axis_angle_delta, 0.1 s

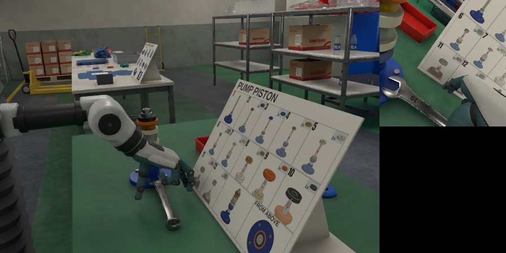R 485 -442 838, 4 5 -100, 100 -8 3, 96, tips 15 -12 123, 23 106 124, 6 106 125, -10 40 66, -22 39 59. Base. Camera 265 -1150 1209, 36 89 -29, 92 -39 -4

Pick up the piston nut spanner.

position: 0.0 0.0 -0.6; rotation: 0.04 0.01 -1.00 1.5; gripper: 7.5; thumb: 0.0 1.7 0.1; index: 0.0 -1.5 0.1; middle: 0.0 -1.2 0.0; ring: 0.0 0.0 0.0; little: 0.0 0.0 0.0
base: 0.0 0.0 0.0
